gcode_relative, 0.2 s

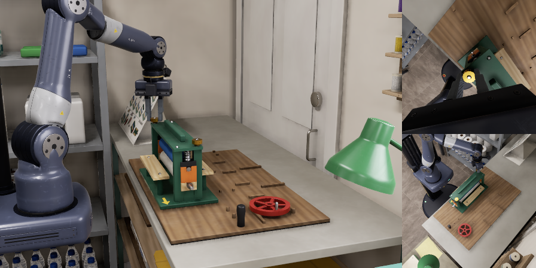R 408 241 1080, 0 0 -100, 90 -43 0, 26. Base. Camera 111 -1284 1415, 28 93 -25, 96 -29 -1

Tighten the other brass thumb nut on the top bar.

G91 G1 X-0.2 Y0.3 Z-0.1 A-0.2 B0.0 C-24.1 S18.3
